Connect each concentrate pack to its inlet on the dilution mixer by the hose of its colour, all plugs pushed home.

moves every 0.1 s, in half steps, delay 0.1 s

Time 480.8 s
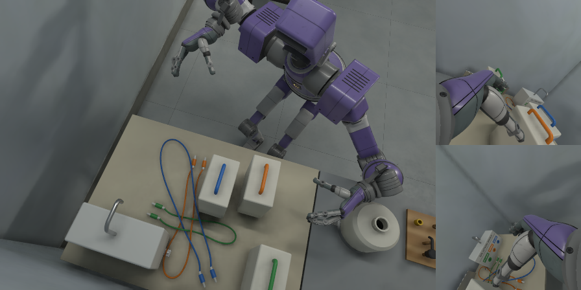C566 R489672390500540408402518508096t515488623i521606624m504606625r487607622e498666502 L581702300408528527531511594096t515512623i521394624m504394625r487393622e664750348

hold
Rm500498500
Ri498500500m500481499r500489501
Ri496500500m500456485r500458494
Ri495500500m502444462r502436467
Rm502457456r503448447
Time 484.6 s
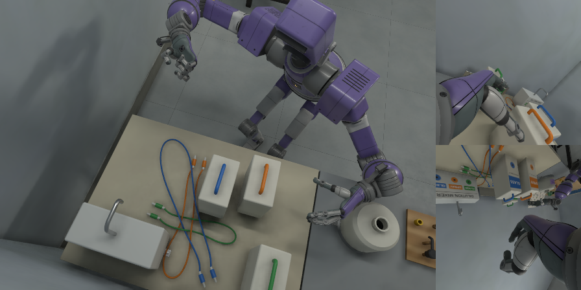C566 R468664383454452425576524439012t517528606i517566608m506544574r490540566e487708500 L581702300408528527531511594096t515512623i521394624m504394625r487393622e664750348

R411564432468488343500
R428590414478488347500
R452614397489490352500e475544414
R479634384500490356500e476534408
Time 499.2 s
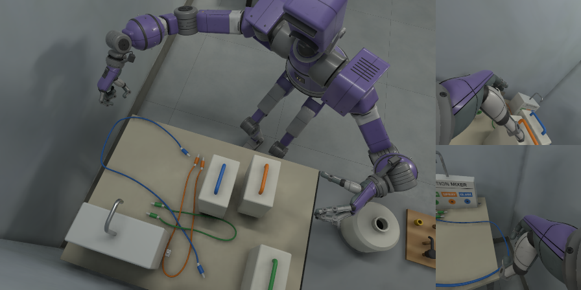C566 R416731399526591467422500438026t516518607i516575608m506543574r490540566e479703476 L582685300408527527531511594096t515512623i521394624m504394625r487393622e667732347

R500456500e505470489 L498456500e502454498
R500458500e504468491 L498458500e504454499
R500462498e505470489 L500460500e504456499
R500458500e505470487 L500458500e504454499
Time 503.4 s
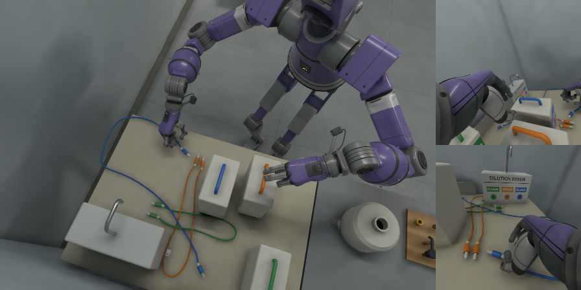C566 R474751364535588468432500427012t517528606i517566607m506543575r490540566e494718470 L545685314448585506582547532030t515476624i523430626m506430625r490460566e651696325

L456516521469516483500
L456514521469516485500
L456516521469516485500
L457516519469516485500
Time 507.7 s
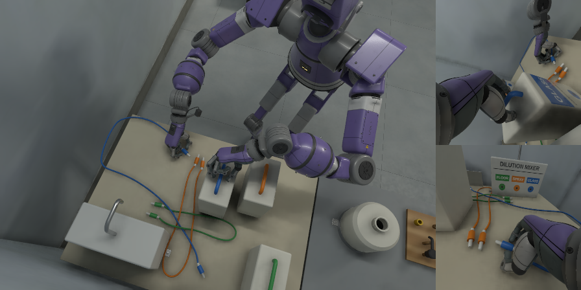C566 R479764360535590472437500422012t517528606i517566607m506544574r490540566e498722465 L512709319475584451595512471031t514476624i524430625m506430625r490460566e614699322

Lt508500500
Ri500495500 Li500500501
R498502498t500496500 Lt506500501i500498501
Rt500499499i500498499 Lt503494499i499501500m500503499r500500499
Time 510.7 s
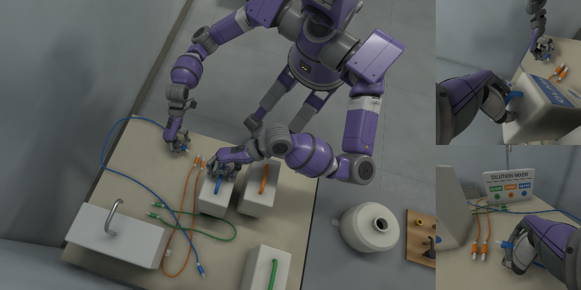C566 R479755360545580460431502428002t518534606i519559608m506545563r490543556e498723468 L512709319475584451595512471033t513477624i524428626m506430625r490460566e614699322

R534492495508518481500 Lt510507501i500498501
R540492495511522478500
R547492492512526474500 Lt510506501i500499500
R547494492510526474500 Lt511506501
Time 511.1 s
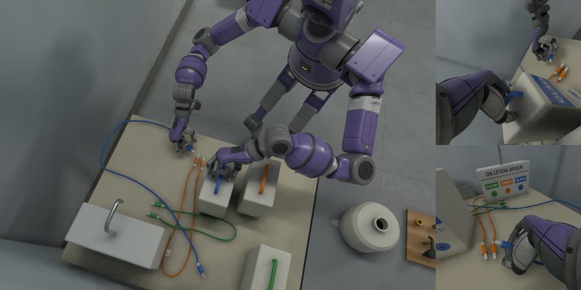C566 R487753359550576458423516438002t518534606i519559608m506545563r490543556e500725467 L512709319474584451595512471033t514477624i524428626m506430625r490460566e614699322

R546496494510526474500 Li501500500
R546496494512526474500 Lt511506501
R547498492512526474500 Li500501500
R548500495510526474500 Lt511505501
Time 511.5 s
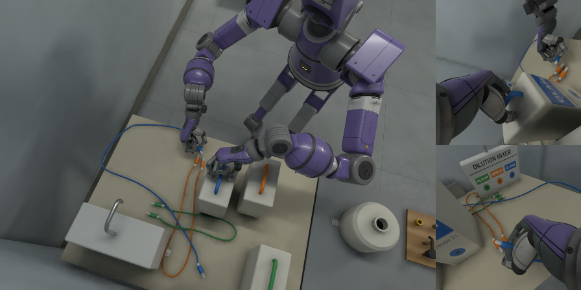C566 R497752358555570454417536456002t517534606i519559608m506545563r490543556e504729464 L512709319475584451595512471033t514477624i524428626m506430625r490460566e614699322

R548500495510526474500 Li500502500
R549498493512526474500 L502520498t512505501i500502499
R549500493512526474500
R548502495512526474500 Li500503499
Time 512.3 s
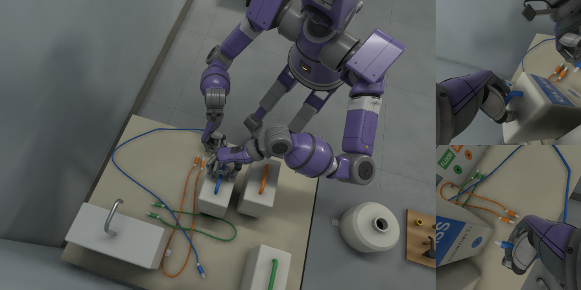C566 R518752356558556441428569494002t517534606i519559608m506545563r490543556e516737455 L512709319475584451595511471031t514476624i524430625m506430625r490460566e614699322

R532506485513518480500
R521504478514514485500
R508500473513510489500
R500500473512504492500 Lt514506501
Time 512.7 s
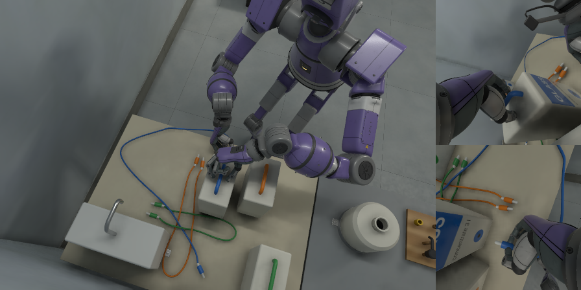C566 R524753352558554439438578510002t517534606i519559608m506545563r490543556e519738446 L512709319475584451595511471031t514476624i524430625m506430625r490460566e614699322

R495500476509502496500
R496498483507500497500 Li499500501
R496500489 Lt514506500
hold
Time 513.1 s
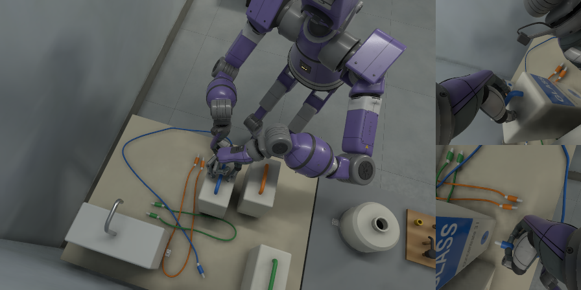C566 R523752348559556441440579515002t517534606i519559608m506545563r490543556e519736441 L512709319475584451595511471031t514476624i523430626m506430625r490460566e614699322

Li500500499
R498500500 Li501500499
Lt514505501
hold
hold
Lt515506501
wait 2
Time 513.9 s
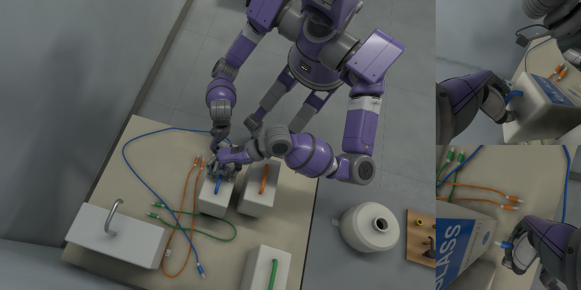C566 R523752348559556441440579515002t517534606i519559608m506545563r490543556e519736441 L512709319475583451595511471031t515476624i524430625m506430625r490460566e614699322

R497502493500502500500
R497502485500504500500e494494490
R497500479500506500500e491490486 Lt514506501
R493500476500508500500e489488485
R493502478e489488485
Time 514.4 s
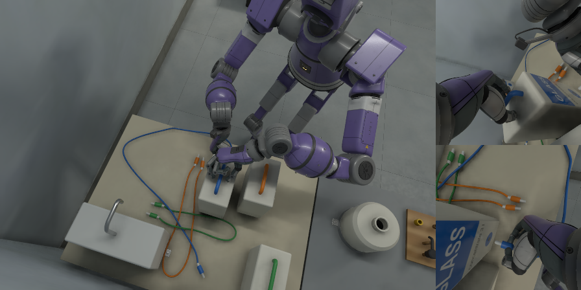C566 R522752345557556440441579517002t517534606i519559608m506545563r490543556e517734438 L512709319475583451595511471031t515476624i524430625m506430625r490460566e614699322

R494502480e486488489
R495500487
R498500491
Rt504519490i504481486 Lt513506501
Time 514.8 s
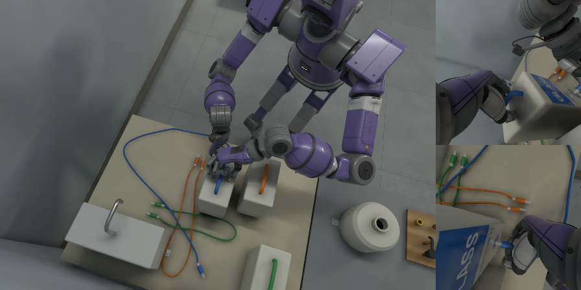C566 R521752342556556439441579518002t517534606i519559608m506545563r490543556e515733437 L512709319475583451595511471031t515476624i524430625m506430625r490460566e614699322

hold
hold
R498502498502500500500
R498500498509496498500t505525483i506476480e482484488
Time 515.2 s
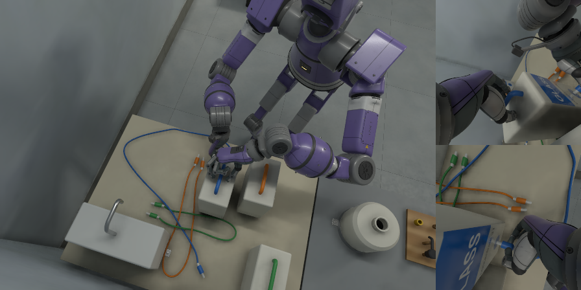C566 R521752341556556439441579518002t517534606i518559608m506545563r490543556e515732436 L512709319475583451595511471031t515476624i524430625m506430625r490460566e614699322

R497498497513492495500t506526482i507475479e470472481
R497498497511492496500t506528481i507473478 L500524500
L500528500t513506501
L502532500
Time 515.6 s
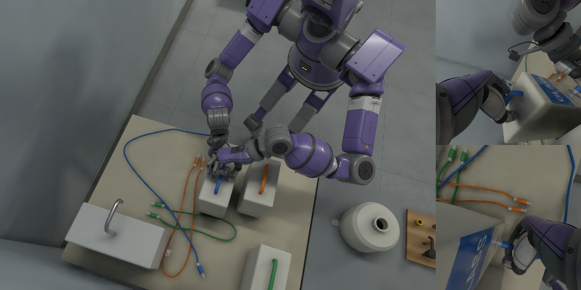C566 R521752341560558445442579520002t518535606i518559608m506545563r490543556e511729434 L512709319475583451595511471031t514476624i524431625m506430625r490460566e614699322

R498504498502500498500 L502534498t513506501
R497504495 L500538498
R496504491 L500540498i500500501
R495502487502500498500e492488488
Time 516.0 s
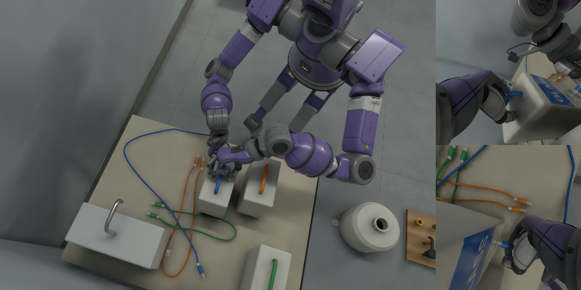C566 R521752341560559445442579521002t517535606i518559608m506545563r490543556e511728433 L512709319475583450595512471031t513476624i523430625m506430625r490460566e614699322

R494502482504498499500e487482485 L501540496i501499501
R492502482e485480484
R495502485504498499500e489484487 Lt515505502
R493502484e492488488 Li502498501
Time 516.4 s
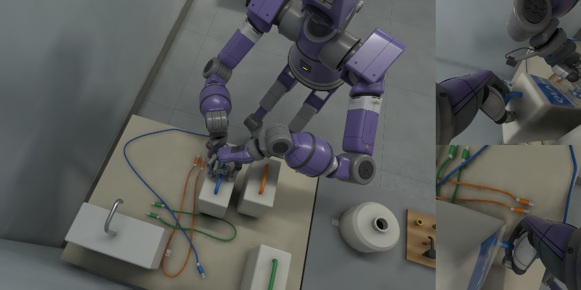C566 R521752340561559447442579522002t517535606i518559608m506545563r490543556e509725431 L512709319474583450595512471031t512477624i522431625m506430625r490460566e614699322

R494502482
Li503498500
Lt515506501
Rt506527480
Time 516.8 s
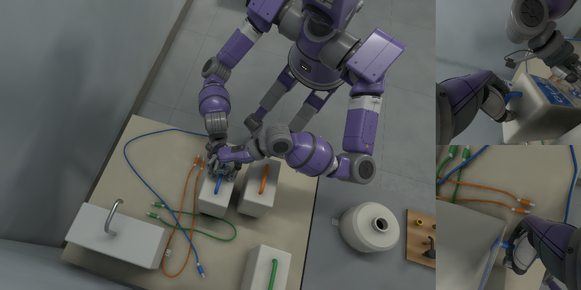C566 R521752339561560448442578522002t516535606i518559608m506545563r490543556e508725430 L512709319474583450595512471030t512476625i523430625m506430625r490460566e614700322

Lt515506500
Rt504522486i505478485 L499540494
R496502491t502508496i502491496 L499536494
R498502498t501499500i500499500 L499530494
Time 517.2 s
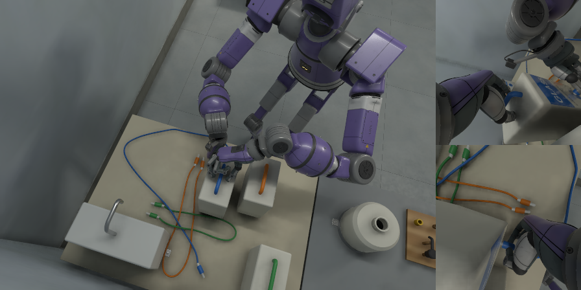C566 R520752339561560448442578522002t515535606i518559608m506545563r490543556e508725431 L512709319474583451595513471031t513477624i524430625m506430625r490460566e614700322

Rt501498500i500501500 Li502498501
R501502496t501498500i500502500 L501530496t515504501
Rt501497500i500502499 L501530496
Rt500494500i499506499m500499502r500499501
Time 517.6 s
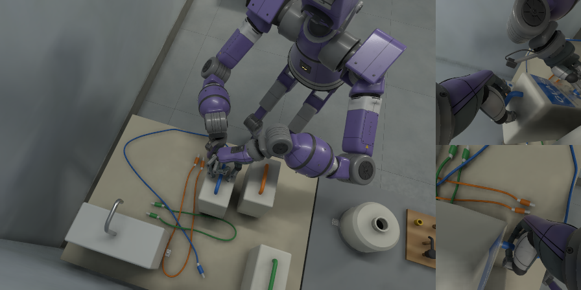C566 R521752339561560448442579522006t516533606i518562608m506545563r490543556e508725431 L512709319474583451595512471031t514477624i525430625m506430625r490460566e614699322

R500502502502496500500t501494501m500499505r500499505
R501502506504492499500t501497500m500498507r500497507
R501502513504488499500i500501500m500499507r500498507 Li500498501
R502502517507484497500m500500506r500499505
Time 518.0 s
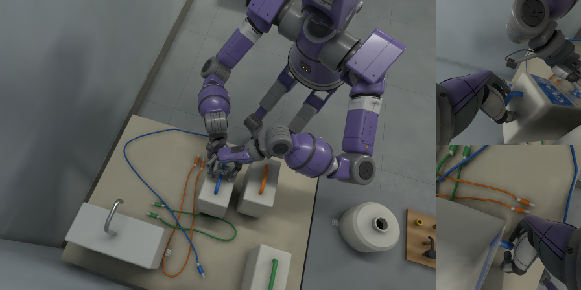C566 R521752341564560452441578521012t517528606i517567607m506543570r490541563e508724431 L512709319474583451595512471031t514477624i525430625m506430625r490460566e614699322

R502502517507486497500i500499500r500500503
R502502511504490499500
Rm500500501 Lt514503500
Li500499500
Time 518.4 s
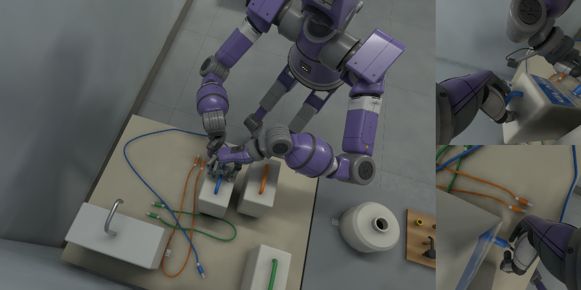C566 R522752344567561459440578519012t517528606i517566607m506543573r490541566e507724432 L512709319474583451595512471032t514477624i524429626m506430625r490460566e614699322

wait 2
R497502497t500502500i500498500
R495504497t500505500i500495500
R495504495 Lt514502501
Ri500495500
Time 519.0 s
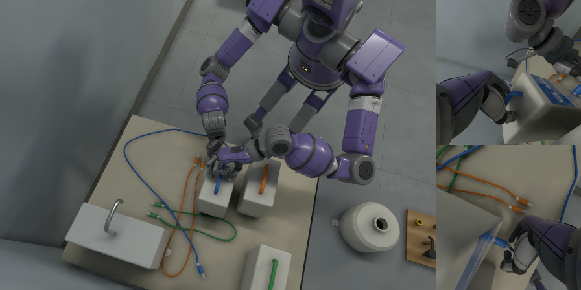C566 R522752344567561459440578519008t517530606i518563608m507543574r490541566e507724431 L512709319474583451595512470032t514477624i524429625m506430625r490460566e614699322

Ri500495500
Rt500501500 Li500500501
Rt500502500i500495500 Li500501500
Rt500503500i500495500 Lt514502501
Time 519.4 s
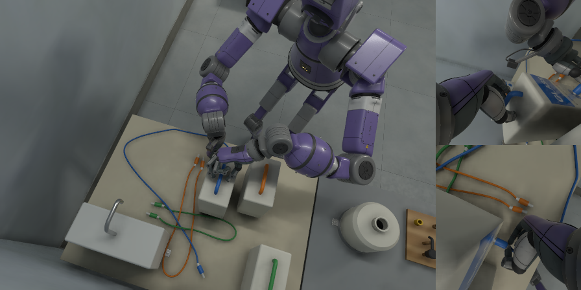C566 R522752344567561459440578519003t517533606i518558608m507543574r490541566e507724431 L512709319474583451595512471032t514476624i524429626m506430625r490460566e614699322

Rt500503500i500495500 L501532496
Rt500503500i500500499 L501534496
R498502498500498500500t501503498i501495497 L501538496
R500502498t502514492i503486491m500500498r500500498 L499540496
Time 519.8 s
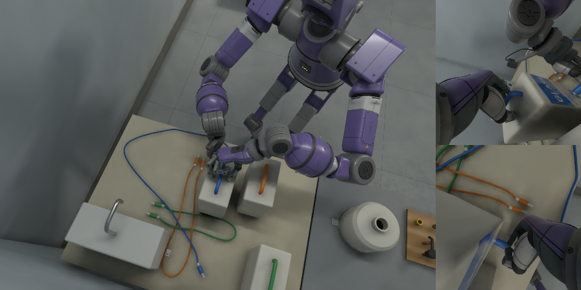C566 R522752344568561459440578518000t517536606i519556608m507543574r490541566e507724431 L512709319474583451595512471031t513476624i523429626m506430625r490460566e614699322

R499502496500498498500t503522485i505478484m500500497r500500497 L499542496i501502500
R497500495502498498500t504525482i506477481m500500497 L499544496
Rt504524483i506477482m500500497r500500497 Li501503500
R497500493502498498500m500500497r500500497 L500544498
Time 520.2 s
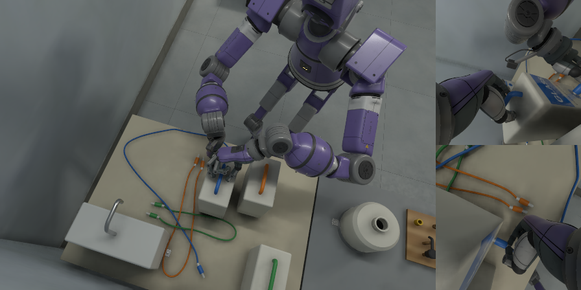C566 R522752344568561461440578519000t517537605i519554607m507543570r490541562e507723431 L512709319474583450595512471031t513476624i523429626m506430625r490460566e614699322

R496500489502498498500t504524483m500500497 Lt514502500
R493500484502498498500i506476482m500500497r500501497 L500544498
R493500478m500500497 L502544500i502503499
R491500475500500500500
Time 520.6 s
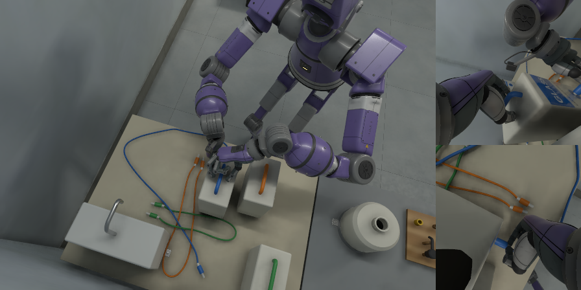C566 R521752343570561463441579519000t517538606i519554608m507543567r490541559e507722429 L512709319474582450595513471032t512477624i523430625m506430625r490460566e614700322

R493500478t504525482i506476481m500500497r500501497
R494498482500500500500 Lt516501501
hold
Rt505525481i506475480m500501499r500501499 Li503504500
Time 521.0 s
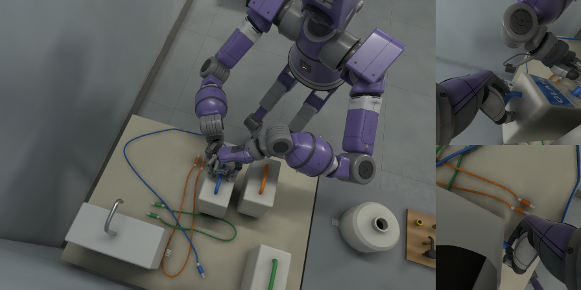C566 R521752343570562463441578520000t517538606i519554608m507544564r490542556e507722428 L512709319474582450595513471031t512476624i523429625m506430625r490460566e614700322

R493500484i506476481 L500538500t517501501
R496500491t503518489i504483487m500501502r500500502 L500522500503502497500
R497502497500500500500t501503496i500499496m500500506r500499505 L500504502500500500500
R496500501t501492502i499511500r500497509 L501496504i502505500
R493496503t500490501i498513500 L504488509i500502500
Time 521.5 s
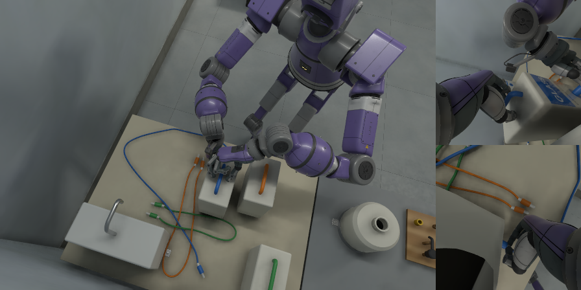C566 R521752343570561463441579520000t517537605i519555607m507544567r490542559e507722429 L512708319474582449595513471030t517476625i526432625m506430625r490460566e614699322

R486490509t500489501i498513501m499500502r500499505 L507478514i498498500
R482484516t500495500i499505501m499499505r500500503 L510464519t504501499i498497500
R477472521500496500500t500499500 L513450524t493500500
R472462522497494503500i500498500r500500501 L515446524504498501500t488499500
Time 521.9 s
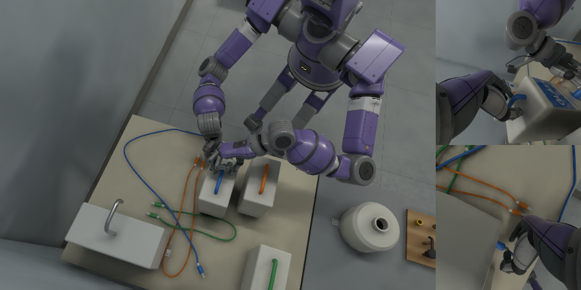C566 R518750345570562463441578520014t517527607i517568608m506543572r490540566e504721431 L514703322474582450595513471031t528477625i524431625m506430625r490460566e613697321

R467452517496488509500e466470513 L518454521509494504500t489499500
R465444508493482513500e455452508 L519462515515492507500
R464438498490476516500e457446498 L523476505520486511500t497500500
R461434489489474520500e469450491 L525486498525482514500
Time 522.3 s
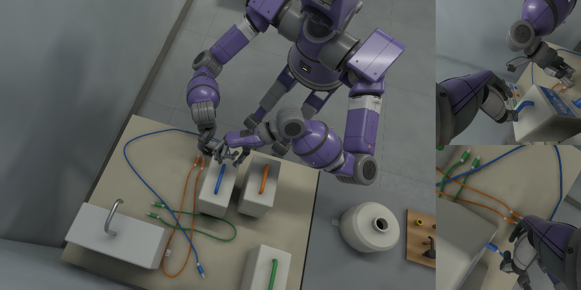C566 R511739348569565467434575511012t517527607i517566608m506543574r490540566e497713432 L518693326473585455595518477031t516476625i524431625m506430625r490460566e614694320

R461430483487472522500e475452484 L526494494529480515500
R461430481487470522500 L527494492529480515500
R461432483487470522500 L527496492531480515500
R459428482486470524500 L527496492531480517500e540512503
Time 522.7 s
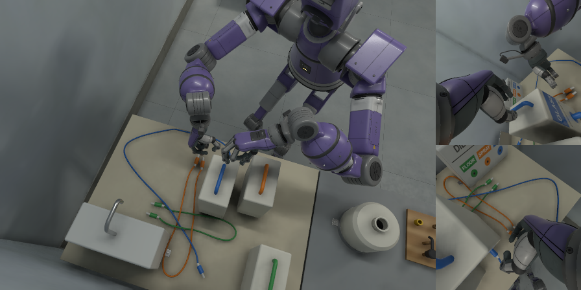C566 R503725345564573475424564489012t517527607i517566608m506543574r490540566e492703429 L523692325469590469595532496031t515476625i524431625m506430625r490460566e621698321

R461430483486470524500 L527498492531480517500
R463432481486470524500 L527496492529480515500
R459430480486470524500 L527496492531480515500
R461432483487470522500 L527498492531480515500
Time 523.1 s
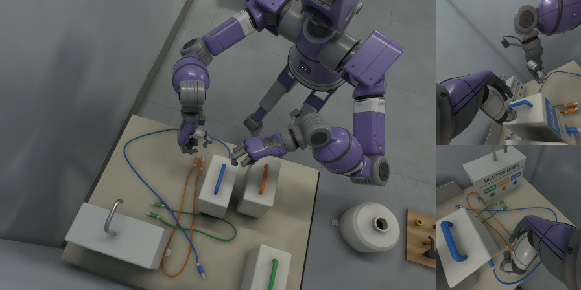C566 R495710342556581481419548466012t517527607i517566608m506543574r490540566e489693426 L528691324461591484589541517031t515476625i524431625m506430625r490460566e629701322

R461430483487470522500 L528498492531480515500
R463430483484470523500 L528496492529480517500
R463430483484470523500 L527498492529478517500
R461432483486472524500 L527498492531478515500
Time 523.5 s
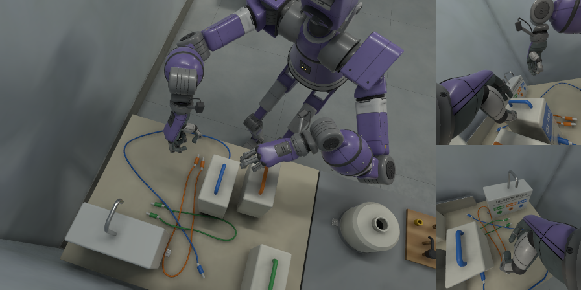C566 R486696338546587484422531445012t517527607i517566608m506543574r490540566e487684425 L534690323452588497580545540031t515476625i524431625m506430625r490460566e637705325

R466440486489474520500 L524498493527482515500
R472448487490478518500 L522498495524486512500
R479462491491484512500 L515500495517490508500
R487476495494490507500 L509500498511492505500
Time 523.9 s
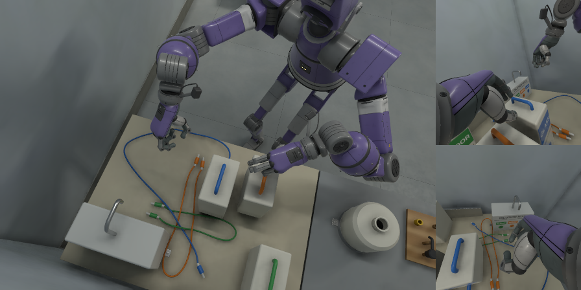C566 R479684335536592484430515430012t517527607i517566608m506543574r490540566e487677423 L538689322443582507570543558031t515476625i524431625m506430625r490460566e642707327

R492490498497494503500
hold
R500500500
hold
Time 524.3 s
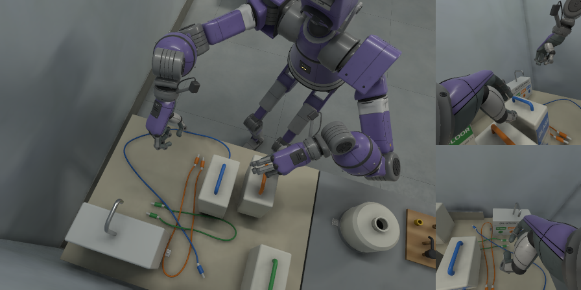C566 R478682335535592484433512427012t517527607i517566608m506543574r490540566e487676423 L539689322442581508568542561031t515476625i524431625m506430625r490460566e643708328

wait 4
R502500500
hold
hold
hold
Lt500501500i500498501m500501500
Lt500508501i499489502m499509494
Lt500521501i496476501m499522478
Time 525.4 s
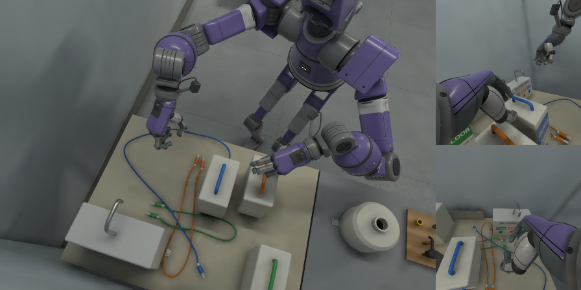C566 R478682335535592484433512427012t517527607i517566608m506543574r490540566e487676423 L539689322442581508568542561032t515477625i524429626m506430625r490460566e643708328

Lt500530499i494470498m499523463
Lt501528497i493475496m499516459
Lt500518497m500506475
Lm501502489
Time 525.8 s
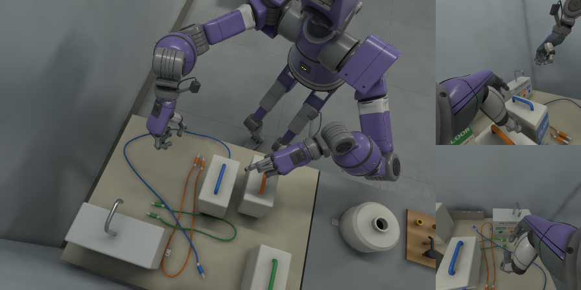C566 R478682335535592484433512427012t517527607i517566608m506543574r490540566e487676423 L539689322442581508568542561066t515507624i517397624m505456583r490460566e643708328

Li499498500m501500494
hold
hold
hold
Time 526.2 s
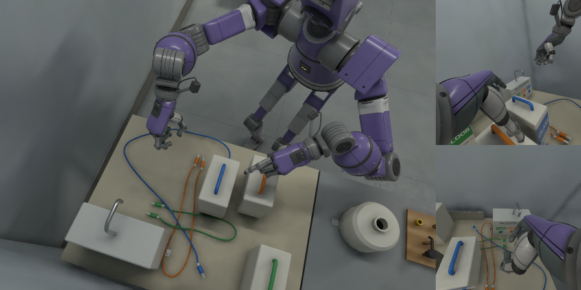C566 R478682335535592484433512427012t517527607i517566608m506543574r490540566e487676423 L539689322442581508568542561072t515513623i516394624m506456574r490460566e643708328

Rt500500501i500501502m500501501
Rt501494509i499509511m500501512
Rt501480516i501523517m499511532
Rt500468516i505533514m498539548
Rt498468508i504527506m501560539
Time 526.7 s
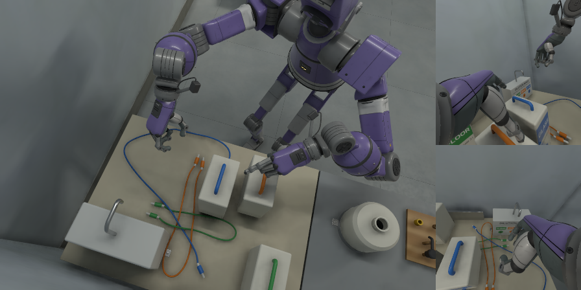C566 R478682335535592484433512427047t518509623i518590625m505553606r490540566e487676423 L539689322442581508568542561072t515513623i516394624m506456574r490460566e643708328

Rt497479500i506513500m501547519
Rt498490498i503506499m502530503
Rm501511499
hold
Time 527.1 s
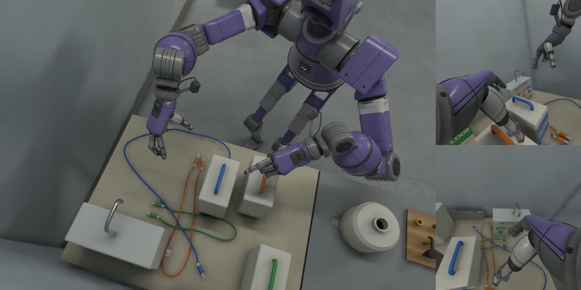C566 R478682335535592484433512427096t516488623i523604625m506605626r490540566e487676423 L539689322442581508568542561072t515513623i516394624m506456574r490460566e643708328

hold
R500498500t500505501i500491501m500495499 L500498500t500495502i499505502
R500496500t500511502i500485502m500489500 L500496500t500489502i499511502
Rt499515501i500485501m500488500e497490503 L500496500t500489501i499511501
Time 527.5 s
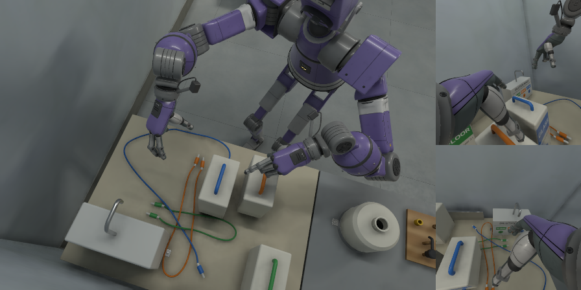C566 R478681335535592484433512427092t516492624i523597625m506601625r490540566e487676423 L539689322442581508568542561066t515509624i515400625m506456574r490460566e643708328

Rt499513500i501488500m500487500 Lt500488500i500510500
Rt500510500i500489500m500488500
Rt500511500i500488500m500488500 Li500508491
R500500500t500514500i500488500m500488500 Lt500499497i500511484
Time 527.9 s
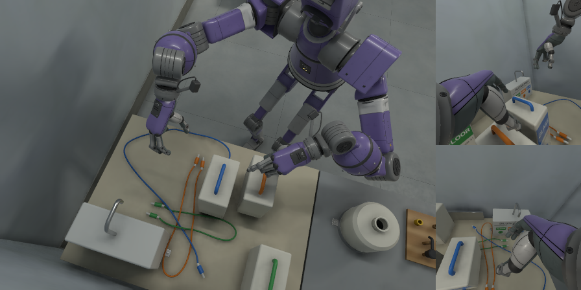C566 R478681335534592484433512427061t515508625i523582626m506586625r490540566e486675424 L539689322442581508568542561047t515496625i515412624m506456574r490460566e643707328

Ri500488500m500488500 Lt500496493i501511483
Rt500510500i500495500m500488500 Lt501490486i502509489
Rt500504500i500496500m500495500 Lt501489484i502510496
Rt500503500i500498500m500496500 Lt501490488i501506500
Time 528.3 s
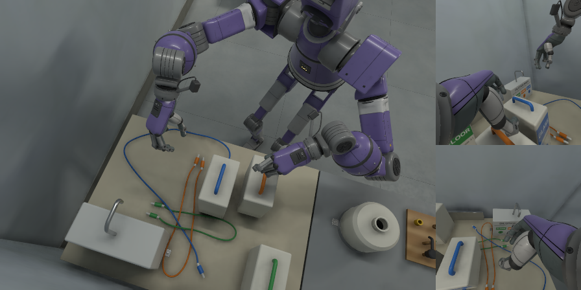C566 R478681335535592484433512427037t515520625i524572626m506572625r490540566e486675424 L539689322442581508568542561030t516487612i517426608m506456574r490460566e643707328

Rt500503500m500498500 Lt501489494i500505500 B501498501
Rt501509498i500495499m500494499r500500499 Li499500500 B502496501
Rt500502500i500499500m500499500 Lt500494498i501509497m500500499r500500499 B503492502
Ri500501500 Lt500502500i500501500m500501500r500501500 B504489503
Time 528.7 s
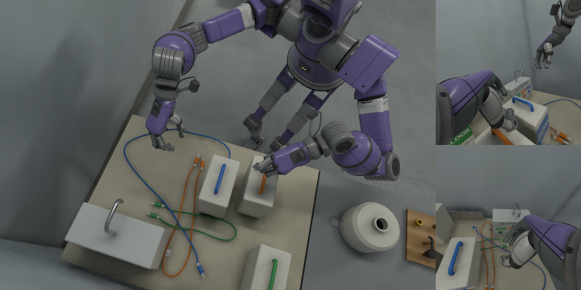C566 R477681335534592484433512427027t515526624i524568625m506568625r490540566e485675424 L538689322442581508567542561017t517476606i517431607m506456574r490460566e641707328

Lt500501500r500501500 B505486504
Rt500499500i500501500r500500501 Lt500498500i500501500r500500499 B507484505
Lt501488497i502511496m500500497r500499498 B508481506
Lt500499500i500501500m500499500r500499500 B509478507
